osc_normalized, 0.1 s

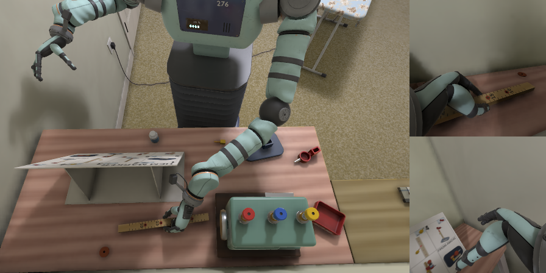R 283 -452 238, 75 51 -42, 59 -81 6, 81, tips 13 -10 103, 18 89 104, 3 90 105. L 642 -52 21, 20 -68 -71, -96 -27 -1, 10, tips 13 -22 104, 13 -51 105, 5 -37 58. Base. Camera 702 68 757, -46 -6 -89, -15 99 1

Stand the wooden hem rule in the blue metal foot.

[0.000, 0.000, 0.000, 0.000, 0.000, 0.000, -1.00, 0.000, 0.000, 0.000, 0.000, 0.000, 0.000, 0.000, 0.000, 0.000, 0.068, -0.008, 0.111, 0.054, -0.023, -0.046, 1.00, 0.000, 0.000, 0.000, 0.000, 0.000, 0.000, 0.000, 0.000, 0.000, 0.000, 0.000, 0.000]
